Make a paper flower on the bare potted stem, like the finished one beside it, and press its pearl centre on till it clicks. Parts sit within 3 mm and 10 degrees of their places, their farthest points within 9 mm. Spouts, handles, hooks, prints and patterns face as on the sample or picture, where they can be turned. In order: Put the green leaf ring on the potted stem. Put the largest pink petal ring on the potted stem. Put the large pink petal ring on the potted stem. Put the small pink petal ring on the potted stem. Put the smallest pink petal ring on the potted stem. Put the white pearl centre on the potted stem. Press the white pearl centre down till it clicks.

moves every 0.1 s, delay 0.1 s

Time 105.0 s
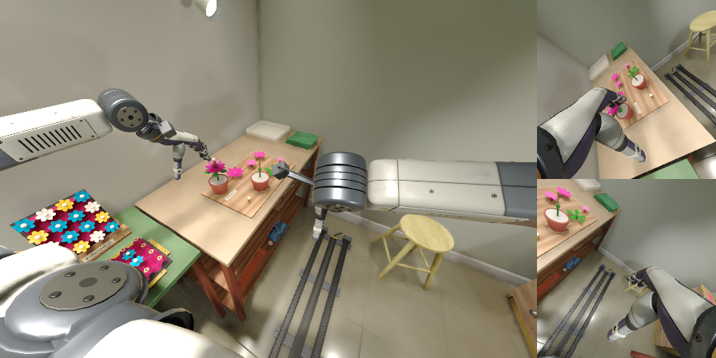C539 R536592322500600500551500586096t515488623i521606624m504606625r487607622l472604602e600532268 L443582364500600500450500414096t515512623i521394624m504394625r487393622l472396602e375540282 E530539

hold
B501500502
B505500507
B510500514
B517500522
B522500529
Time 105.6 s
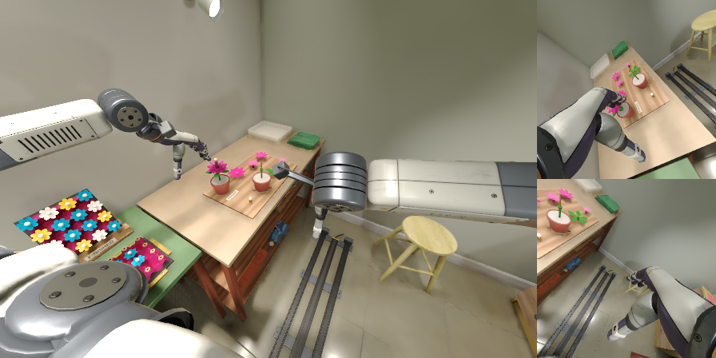C539 R536592322500600500551500586096t515488623i521606624m504606625r487607622l472604602e600532271 L443581364500600500450500414096t515512623i521394624m504394625r487393622l472396602e375540282 E530539

B528499536
B533498543
B539497549
B544495555
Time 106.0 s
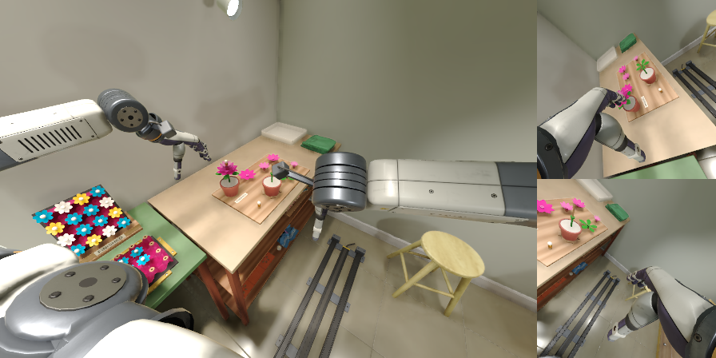C539 R536592322500600500551500586096t515488623i521606624m504606625r487607622l472604602e600532269 L443582364500600500450500414096t515512623i521394624m504394625r487393622l472396602e375540282 E530539

B550493560
B554490565
B559486570
B562482573
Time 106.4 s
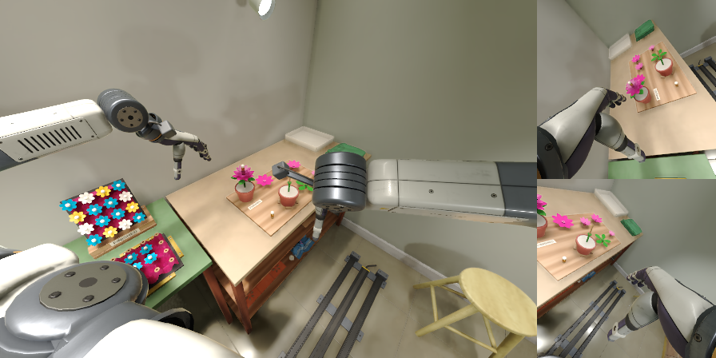C539 R536592322500600500551500586096t515488623i521606624m504606625r487607622l472604602e601532273 L443582364500600500450500414096t515512623i521394624m504394625r487393622l472396602e376540281 E530539

B565478577
B567473580
B568468582
B568463583
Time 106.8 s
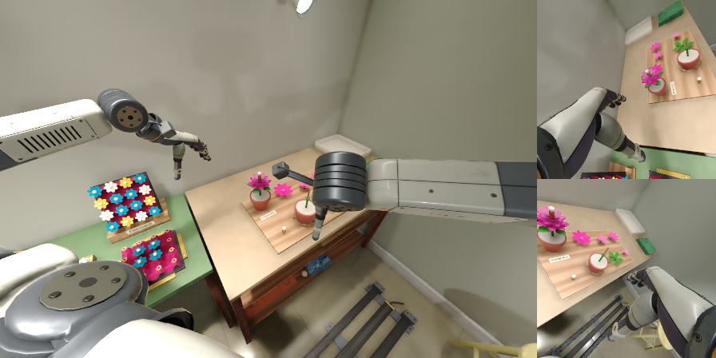C539 R536592322500600500551500586096t515488623i521606624m504606625r487607622l472604602e600532269 L443582364500600500450500414096t515512623i521394624m504394625r487393622l472396602e375539282 E530539

B565459583
B563455583
B560453583
B556450581
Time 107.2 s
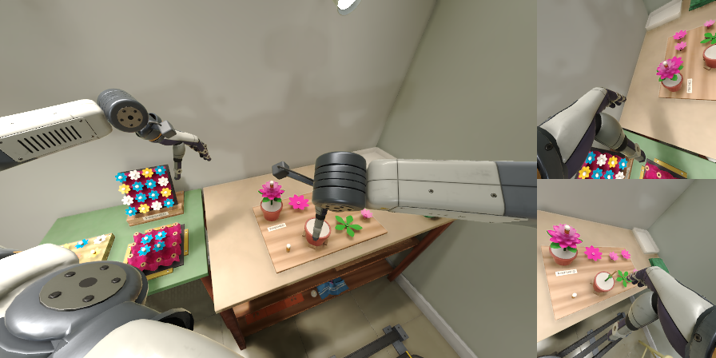C539 R536592322500600500551500586096t515488623i521606624m504606625r487607622l472604602e600532268 L443582364500600500450500414096t515512623i521394624m504394625r487393622l472396602e375540281 E530539

B551448580
B546447577
B540449573
B535450570
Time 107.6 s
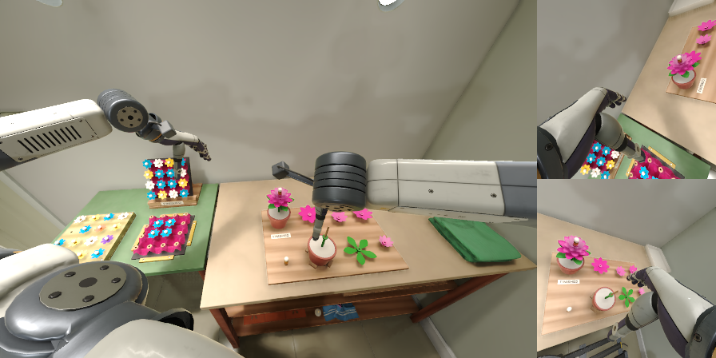C539 R536592322500600500551500586096t515488623i521606624m504606625r487607622l472604602e600532268 L443582363500600500450500414096t515512623i521394624m504394625r487393622l472396602e375539281 E530539

B529453565
B524456560
B520460555
B516464549
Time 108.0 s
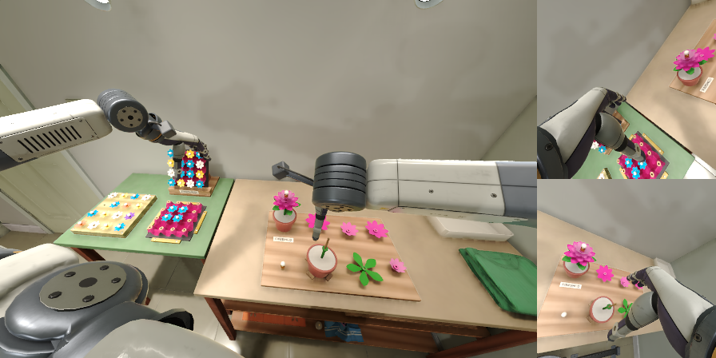C539 R536592322500600500551500586096t515488623i521606624m504606625r487607622l472604602e600532268 L443582363500600500450500414096t515512623i521394624m504394625r487393622l472396602e375539281 E530539

B513469542
B510474535
B507479529
B504485522
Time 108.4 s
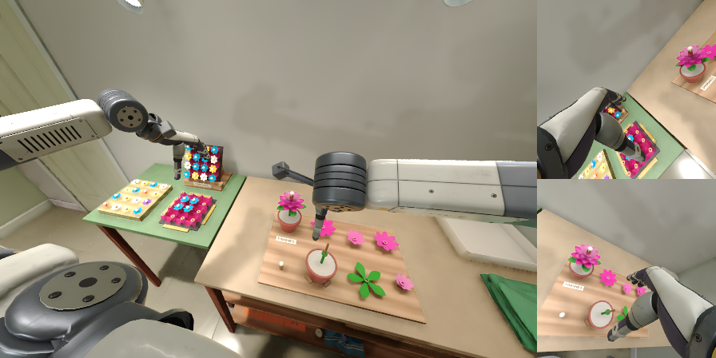C539 R536592322500600500551500586096t515488623i521606624m504606625r487607622l472604602e600532269 L443582364500600500450500414096t515512623i521394624m504394625r487393622l472396602e375540280 E530539

B502490514
hold
hold
hold
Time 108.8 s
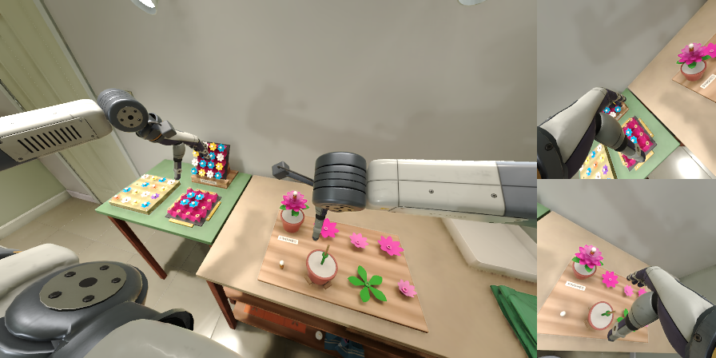C539 R536592322500600500551500586096t515488623i521606624m504606625r487607622l472604602e600532269 L443581364500600500450500414096t515512623i521394624m504394625r487393622l472396602e375540282 E530539

hold
hold
hold
E494501
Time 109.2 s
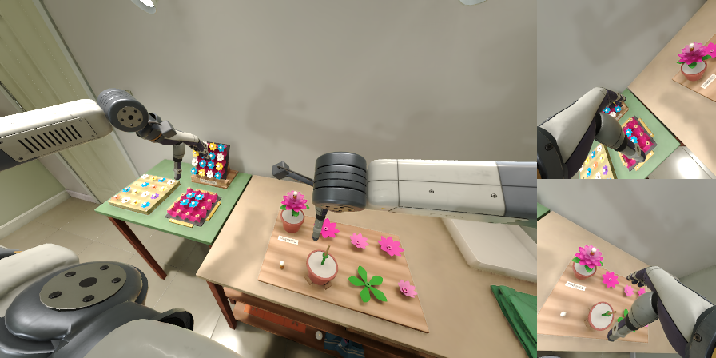C539 R536592322500600500551500586096t515488623i521606624m504606625r487607622l472604602e600532268 L443582364500600500450500414096t515512623i521394624m504394625r487393622l472396602e375540282 E530539

E473506
E441512
E410519
E394522
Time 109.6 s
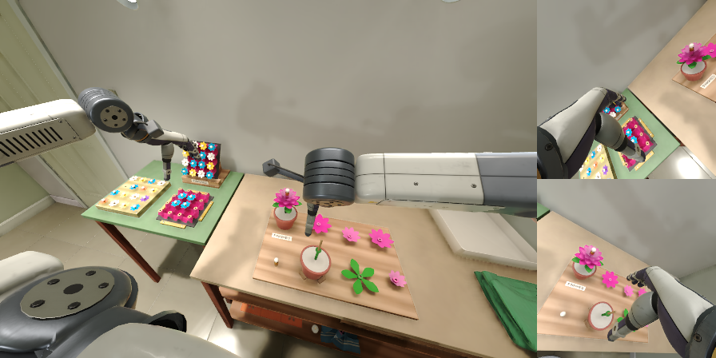C540 R528592324500600500543500590096t515488623i521606624m504606625r487607622l472604602e596531277 L432581358500600500457500410096t515512623i521394624m504394625r487393622l472396602e371539271 E526540

E400521
E428515
hold
hold
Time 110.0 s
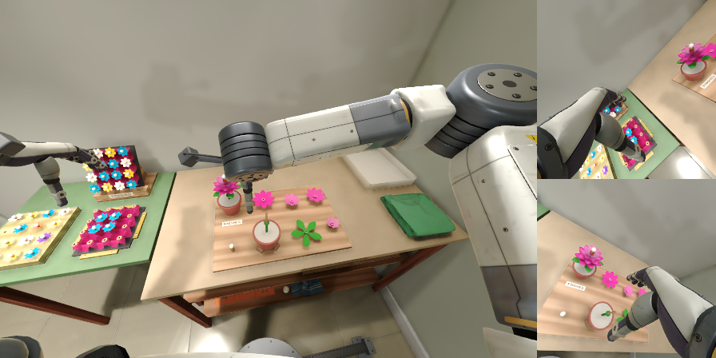C545 R488590328500600500504500600096t515488623i521606624m504606625r487607622l472604602e569530311 L386579321500600500496500400096t515512623i521394624m504394625r487393622l472396602e364537217 E502544

hold
hold
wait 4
Ri501500500r500487501l500497502
Ri502500500m501500500r500460494l502476507
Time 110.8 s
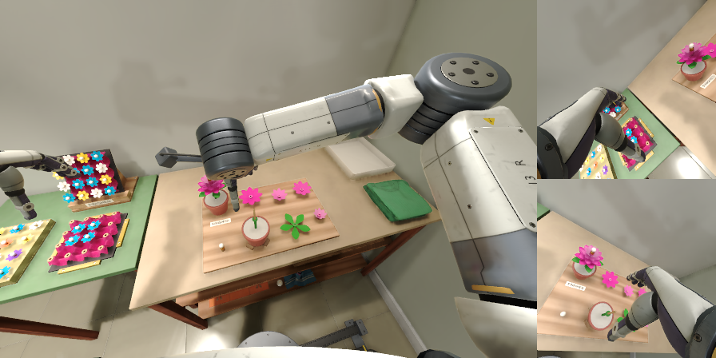C545 R482589327500600500498500600096t515488623i521606624m504606625r487607622l472604602e564529314 L380579314500600500502500400096t515512623i521394624m504394625r487393622l472396602e365537209 E499545

Rm502500500r502439468l506444494
Ri502500500m502500500r503448451l507438465
Rr502474452l505460454
Rr501494473l502489463
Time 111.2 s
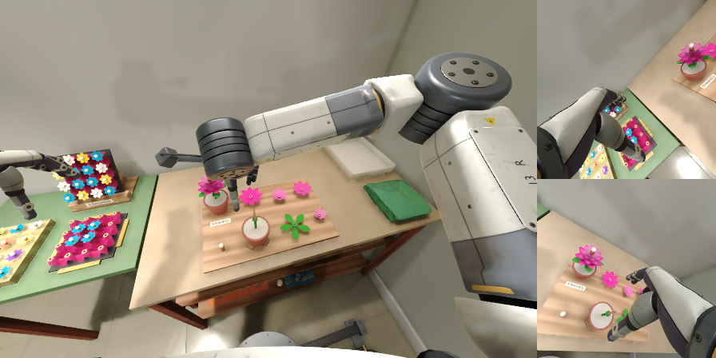C545 R482589327500600500498500600096t515488623i523605624m506606625r490542584l478541586e564529315 L380579314500600500502500400096t515512623i521394624m504394625r487393622l472396602e365537209 E499545

Rl500500487
Rt500502501i500497501m500498500r500500497l500501494
R504503502t500505501i500492501m500495500
R511507504500499500500
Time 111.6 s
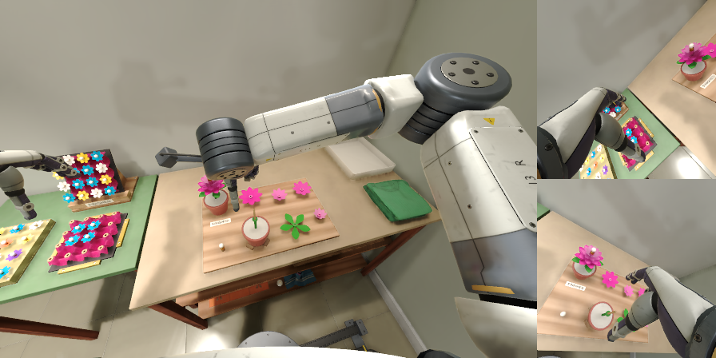C545 R482589327500600500498500600096t515489623i524604625m506605625r490540567l478538561e565529315 L380579314500600500502500400096t515512623i521394624m504394625r487393622l472396602e365537209 E499545

R523515508500495500500t500506501m500495500
R535522512500490500500m500495500
R544530515500484500500t500507501i500498500m500497500r500500499
R547533516500481500500t500501500i499500500r501500500
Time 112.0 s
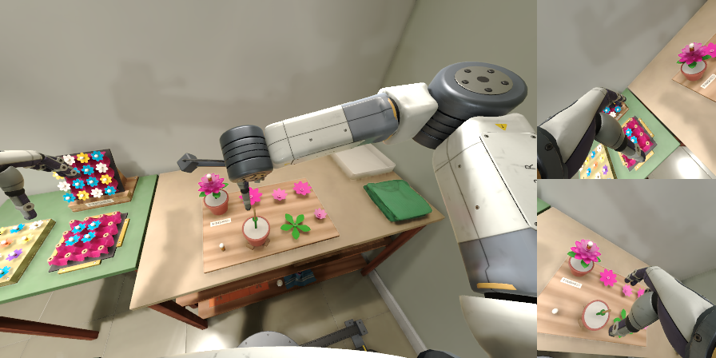C545 R492596330500600500489500599088t515495624i524597625m506599625r490540566l478539560e580535313 L380579314500600500502500400096t515512623i521394624m504394625r487393622l472396602e366537209 E499545

R546536516500480500500i500501500m500499500
R544537516500480500500i500501500
R542541515500480500500
R540543514500480500500r499500500
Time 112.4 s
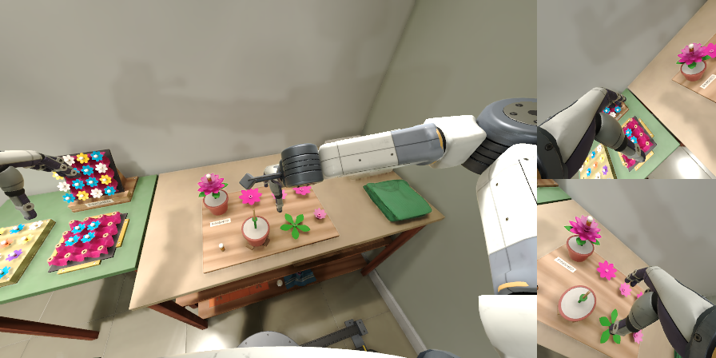C545 R510610337500600500462500593087t515496625i524598625m506598625r491540566l478539559e603545305 L380579314500600500502500400096t515512623i521394624m504394625r487393622l472396602e365537209 E499545

R534546512500484500500
R528548510500490501500
R518546507e509523494
R509540504500499500500e501521499
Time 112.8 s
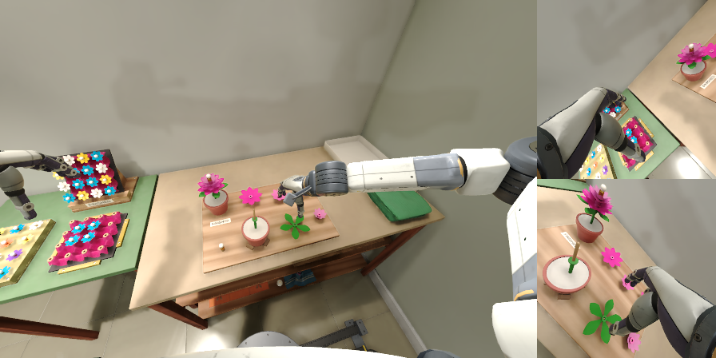C545 R522629341500600500446500584087t515496624i524597625m506598625r490540566l478539559e612555299 L380579314500600500502500400096t515512623i521394624m504394625r487393622l472396602e365537209 E499545

R502529501e498514502
R500520499
R500509500
hold
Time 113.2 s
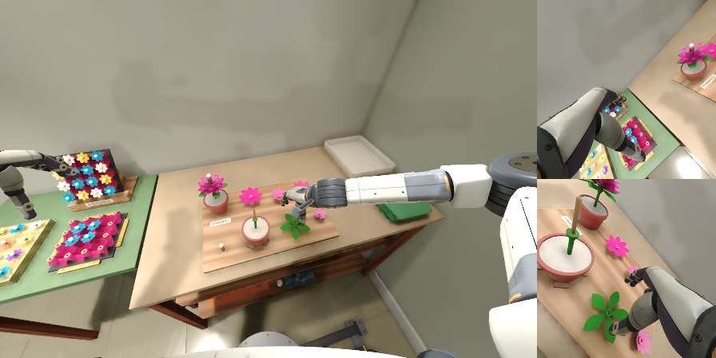C545 R524640341500600499445500584087t515496624i524597625m506598625r490540566l478539559e612560300 L380579314500600500502500400096t515512623i521394624m504394625r487393622l472396602e365537209 E499545

hold
hold
hold
R500505499
R501510498
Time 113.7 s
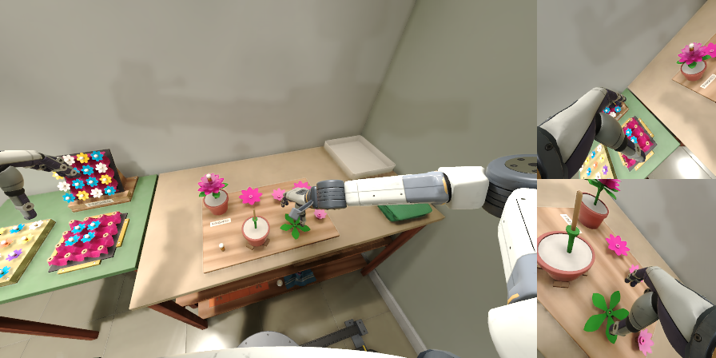C545 R524640342500600500445500584087t515496624i524597625m506598625r490540566l478539559e612560300 L380579314500600500502500400096t515512623i521394624m504394625r487393622l472396602e365537209 E499545

R502518498
R502522499
R501525499
R500522499
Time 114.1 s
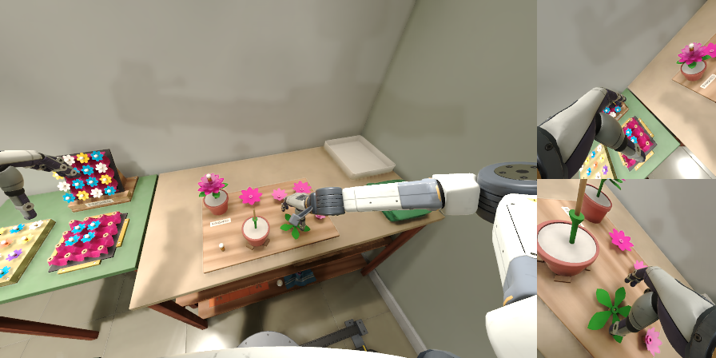C545 R525647341500600500445500584087t515496624i524597625m506598625r490540566l478539559e611564300 L380579314500600500502500400096t515512623i521394624m504394625r487393622l472396602e365537209 E499545

R500516500
R500510500
hold
hold
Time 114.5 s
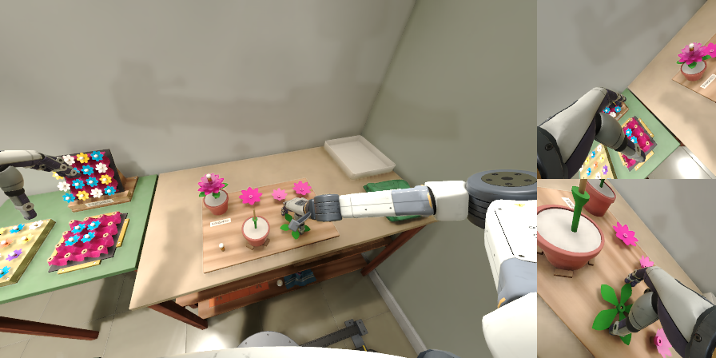C545 R525653341500600500445500584087t515496624i524597625m506598625r490540566l478539559e610569300 L380579314500600500502500400096t515512623i521394624m504394625r487393622l472396602e365537209 E499545

hold
Rt500505500i500495500m500495500
hold
Ri500495500m500495500
Rt500504500i500495500m500495500
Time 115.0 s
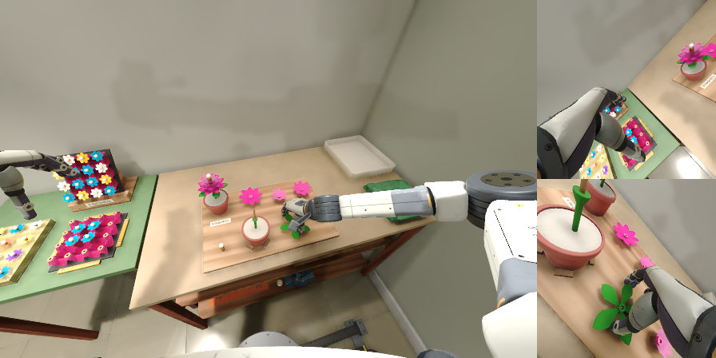C545 R524653341500600500445500584078t515500625i524593625m506593625r490540566l478539559e610569300 L380579314500600500502500400096t515512623i521394624m504394625r487393622l472396602e365537209 E499545

Rt500505500
Rt500502500i500499500m500499500
Rt500502500r500500498l501501499
Rt500504500i500498500m500498500r500500497l501501498
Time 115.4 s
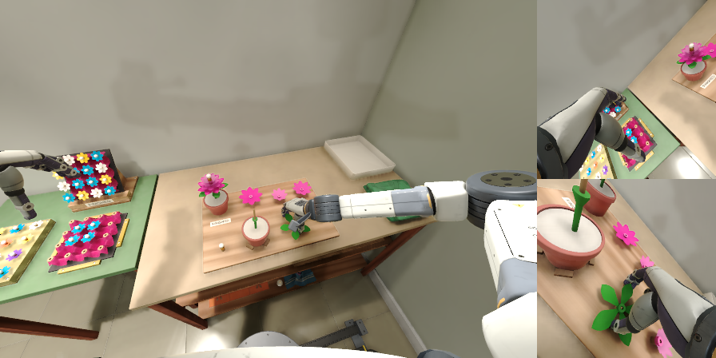C545 R525653341500600500445500584074t515502624i524591625m506591625r490540566l479539559e610569300 L380579314500600500502500400096t515512623i521394624m504394625r487393622l472396602e365537209 E499545

Rl501500497
Rr500501498l500500498
Rt500504500i500497500m501497500r500501498l500500498
hold
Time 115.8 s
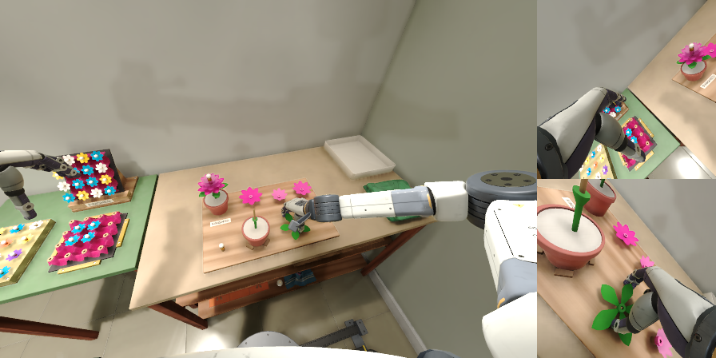C545 R524653341500600500445500584071t515504624i524590625m506590625r490540563l479539557e610569300 L380579314500600500502500400096t515512623i521394624m504394625r487393622l472396602e365537209 E499545

Ri500497500
Rm500498500
R500497500l500500501
R500492500t500502500m500499500r500500501
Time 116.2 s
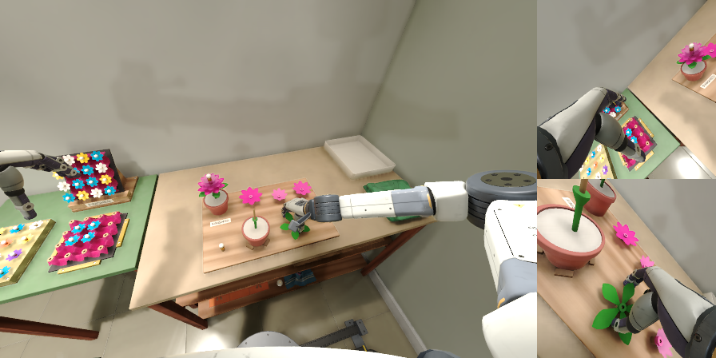C545 R525653341500600500445500584068t515505624i524588625m506588625r490541562l479540556e610569300 L380579314500600500502500400096t515512623i521394624m504394625r487393622l472396602e365537209 E499545

R499483500t500501500
R498474500500501500500i499500500m500501500r500500502l501500501
R494462499500506500500t500501500i499499500m500499500l501500501
R489454497500512500500e495479506
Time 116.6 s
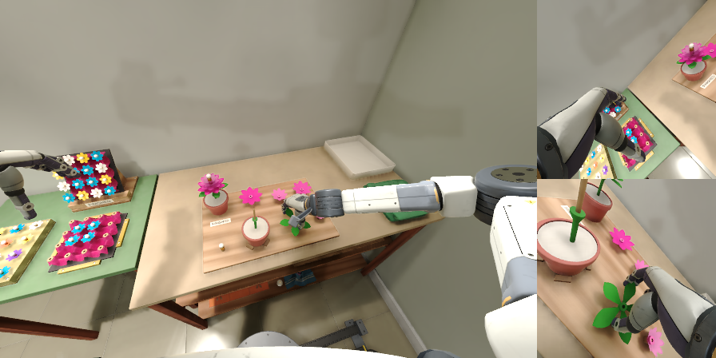C545 R524646341500600500446500584066t515506624i524587625m506587625r490541563l479540557e611565299 L380579314500600500502500400096t515512623i521394624m504394625r487393622l472396602e365537209 E499545

R483450495500517500500l500500501e489477511
R478450494499518500500i500499500r500500501
R475452493499519500500
R473454493499519500500
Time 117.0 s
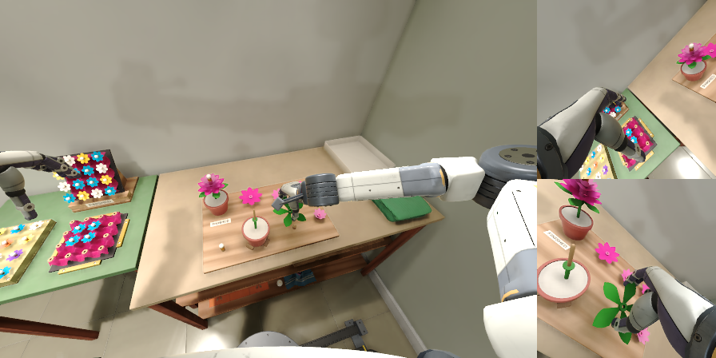C545 R516624338499600499469500595066t515506624i524587625m506587625r490541565l478540558e605556305 L380579314500600500502500400096t515512623i521394624m504394625r487393622l472396602e365537209 E499545

R470456492500519500500
R467458491499519500500
R465463490499518500500
R464469491499516500500
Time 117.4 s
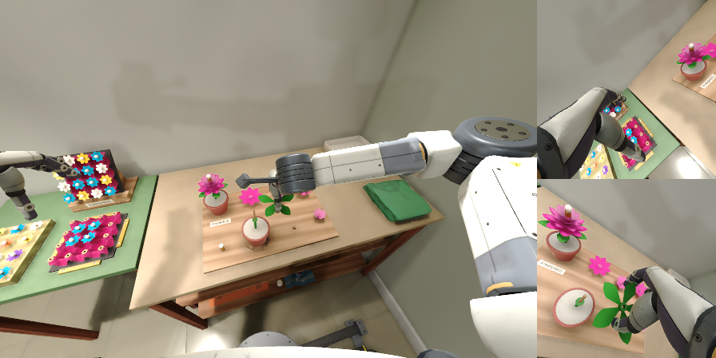C545 R504608335499600499495501600066t515506624i524587625m506587625r490541565l478540558e589548313 L380579314500600500502500400096t515512623i521394624m504394625r487393622l472396602e365537209 E499545

R465481491500510500500
R470495492500505500500
R480511495
R488521497
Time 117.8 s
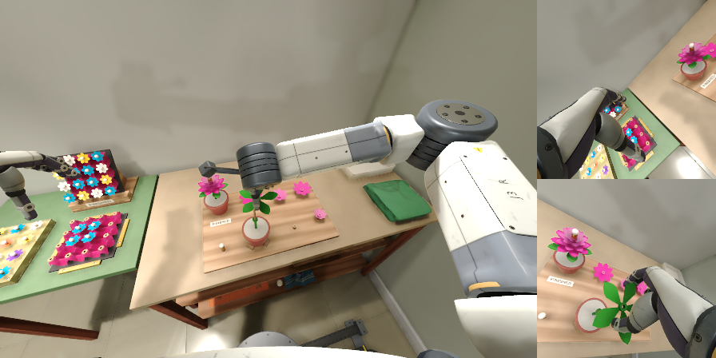C545 R493603332498600499505501600066t515506624i524587625m506587625r490541565l478540558e576545316 L380579314500600500502500400096t515512623i521394624m504394625r487393622l472396602e366537209 E499545

R495522499
R499515500
R500507500
hold
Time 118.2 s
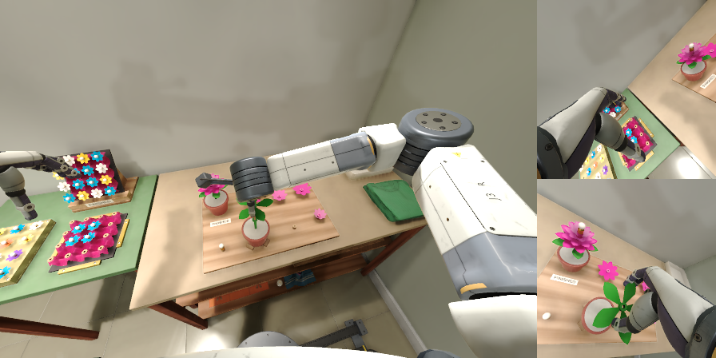C545 R490610332498600499505501600066t515506624i524587625m506587625r490541565l478540558e572549317 L380579314500600500502500400096t515512623i521394624m504394625r487393622l472396602e365537209 E499545

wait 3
Rl500500501
hold
hold
R500501500498500500500
R500503499496500500500
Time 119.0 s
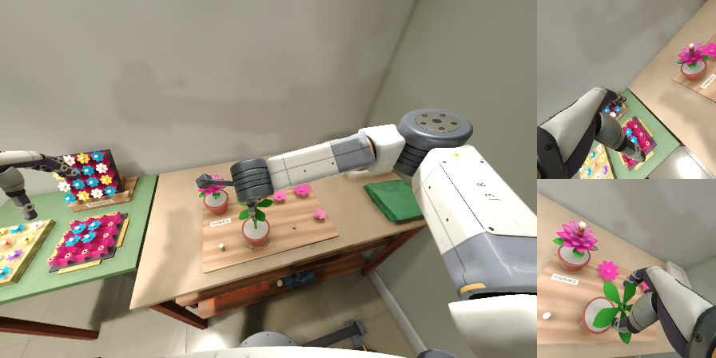C545 R490611332498600498505502600066t515506624i524587625m506587625r490541565l478540559e572549318 L380579314500600500502500400096t515512623i521394624m504394625r487393622l472396602e365537209 E499545

R500504500495500500500
R500504500494500500500
R500504501495500500500
R500505500496500500500
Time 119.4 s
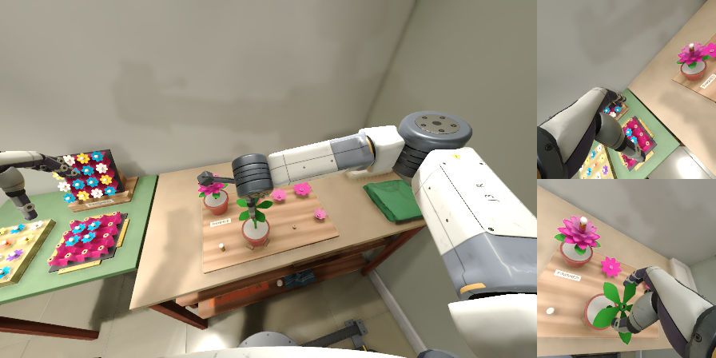C545 R490612331498600491505509599066t515506624i524587625m506587625r490541565l478540559e573551318 L380579314500600500502500400096t515512623i521394624m504394625r487393622l472396602e365537209 E499545

R500505500
R500505500499500500500
R500504500
R500504500
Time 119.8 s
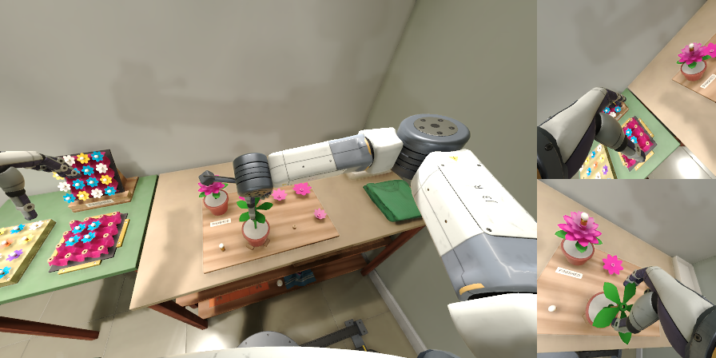C545 R490614331498599489505511599066t515506624i524587625m506587625r490541565l478540559e573552318 L380579314500600500502500400096t515512623i521394624m504394625r487393622l472396602e365537209 E499545

hold
hold
hold
R500504500
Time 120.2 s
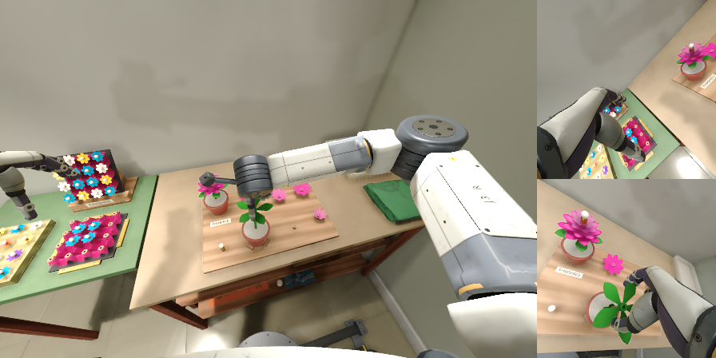C545 R490615331498599489505511599066t515506624i524587625m506587625r490541565l478540559e573552318 L380579314500600500502500400096t515512623i521394624m504394625r487393622l472396602e365537209 E499545

R500509500
R500515500
R500519500
R500521500
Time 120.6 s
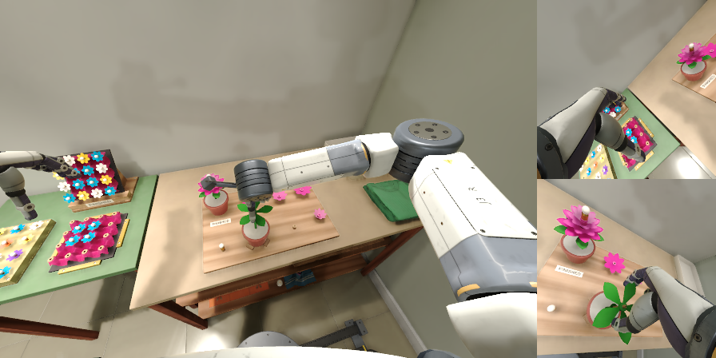C545 R490620331499599489505511599066t515506624i524587625m506587625r490541565l478540559e572555318 L380579314500600500502500400096t515512623i521394624m504394625r487393622l472396602e365537209 E499545

R500520500
R500515500
R500511500
R500505500t499498500i500502500m500502500
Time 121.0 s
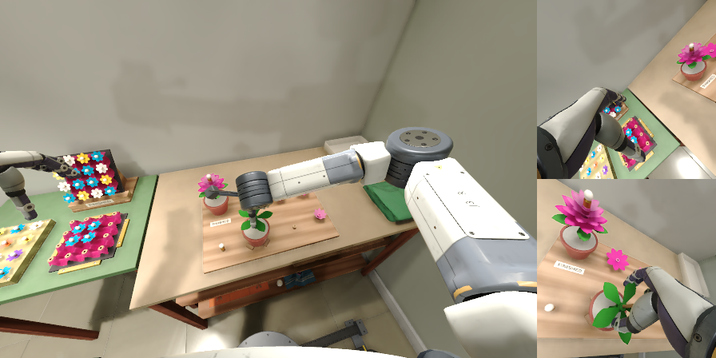C545 R490626331498599489505511599066t515506624i524587625m506587625r490541565l478540559e572558318 L380579314500600500502500400096t515512623i521394624m504394625r487393622l472396602e365537209 E499545

Rt499493500i500507500m500508500r500499501
Rt500490500i500508500m500511500
Rt500490500i500509500
Rt500494500m500505500
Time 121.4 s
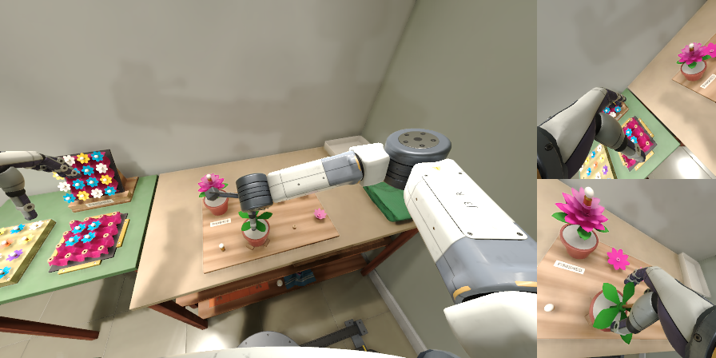C545 R490627331498599489505511599084t515497624i524595625m506597626r490540566l478540559e572559318 L380579314500600500502500400096t515512623i521394624m504394625r487393622l472396602e365537209 E499545

Rt500498500
Rt500501500
Rt500501500
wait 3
R500493500t500496500i500503501m500504500
R500484501
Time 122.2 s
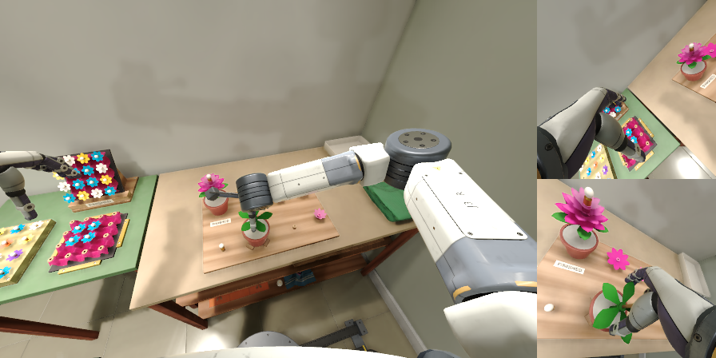C545 R490626331498599489505511599090t515494624i524599625m506599626r490540566l478540559e572558318 L380579314500600500502500400096t515512623i521394624m504394625r487393622l472396602e365537209 E499545

R499470505500497500500i500503500
R498464511501494501500t500503500i500497500m500498500
R495469525502489503500t500504501i500501500m500498500r500500499
R493482537502484504500t500502500i500500499m500497499r500501500
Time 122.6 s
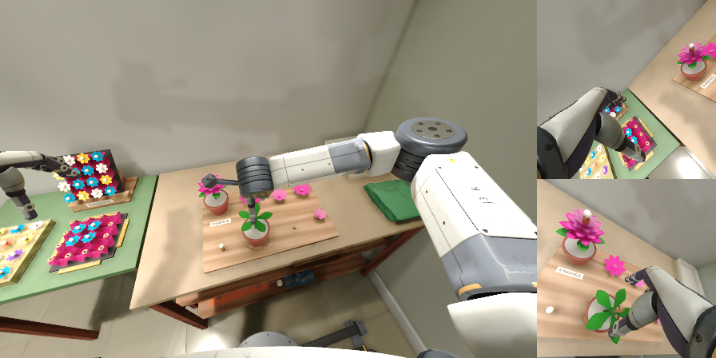C545 R489614336498599490497510599090t515494625i524598627m506600626r490540566l478540559e575552317 L380579314500600500502500400096t515512623i521394624m504394625r487393622l472396602e365537209 E499545

R492498544502481504500i500502499m500499500
R492509546502480505500i500501499r500500501
R492519545503480505500
R492525542503480505500
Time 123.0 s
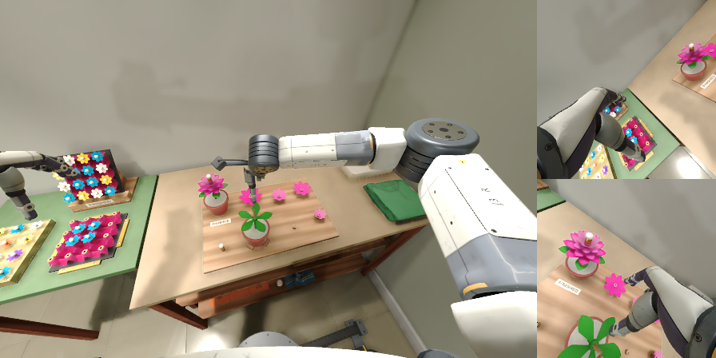C545 R486616353494599491470507595088t515494624i523595627m506599626r490540566l478540559e578555317 L380579314500600500502500400096t515512623i521394624m504394625r487393622l472396602e365537209 E499545

R492531539503480505500i500504498
R493535537503482505500t500503501i500508498m500499500
R494542532503487504500t500504501i500507498r500500498l501500499
R495547527502492502500t500500499i501503498r500501500l501499500
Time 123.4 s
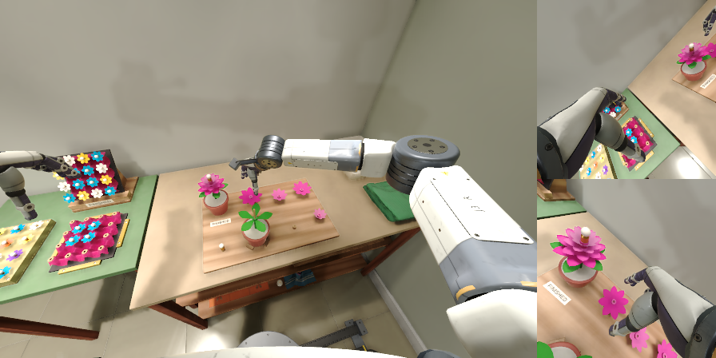C545 R483629368491599493448501586088t515496625i523600626m506599626r490540566l478540559e575564317 L380579314500600500502500400096t515512623i521394624m504394625r487393622l472396602e365537209 E499545

R496545516t500498499r500501500
R498538507t500501500i500501500m500499500r500500501
R499527501t500499500i500499500m500501500
R500518500i500499500
